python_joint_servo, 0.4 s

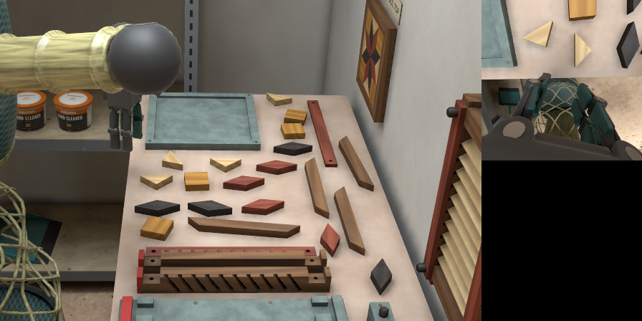R joints 112 40 65 142 92 70 -59, 440 -78 103, 0 1 -100, -40 -92 -1, 50. Torso joints 584. Base. Camera 407 -1704 1005, 16 85 -51, 99 -16 4
arm.servo_j([1.955, 0.703, 1.126, 2.479, 1.607, 1.221, -1.023])
arm.gripper.move(0.050)
torso.move(0.584)
base.move(0.000, 0.000, 0.000)

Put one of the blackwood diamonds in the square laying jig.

arm.servo_j([1.960, 0.911, 1.027, 2.459, 1.540, 1.245, -1.237])
arm.gripper.move(0.049)
